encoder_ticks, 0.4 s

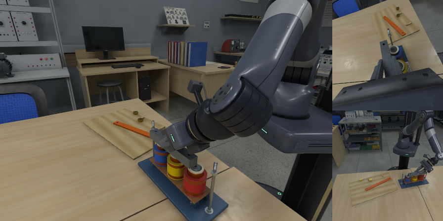R joints -47 55 72 129 -73 126, 523 252 913, 45 -61 -66, -81 -58 -1, 25. Torso joints 504. Base. Camera 540 636 1160, -2 -92 -39, -100 2 1
1515,2679,2871,3518,1218,3486,25,504,0,0,2048

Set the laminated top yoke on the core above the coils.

1508,2654,2935,3512,1234,3516,16,504,0,0,2048
